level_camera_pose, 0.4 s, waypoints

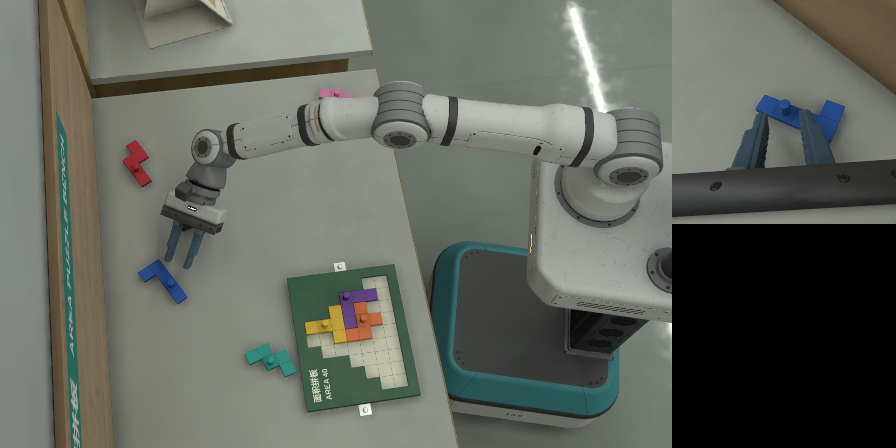R -209 1624 664, -30 56 -77, -93 0 37, 28. Base. Camera 1676, 5 91 42, 100 -6 0
R448906416470556423407500537028 B500500500

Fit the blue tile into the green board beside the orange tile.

R445910410
